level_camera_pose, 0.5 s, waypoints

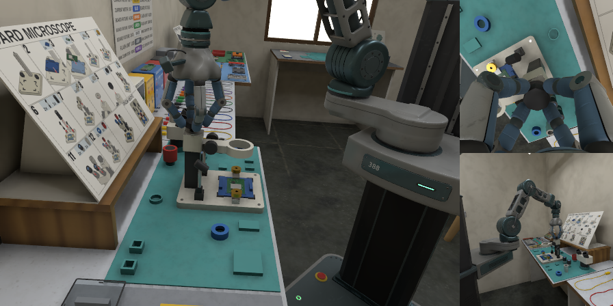R -63 247 669, 0 100 0, -30 0 95, 33, tips 0 -26 157, 26 0 157, 0 27 157, -26 0 157. Base. Camera 1215, 3 43 90, 100 -7 0
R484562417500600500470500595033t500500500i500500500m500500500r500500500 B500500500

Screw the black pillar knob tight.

R484561417500600500571500571018t500511495i484500493m500483492r518500492
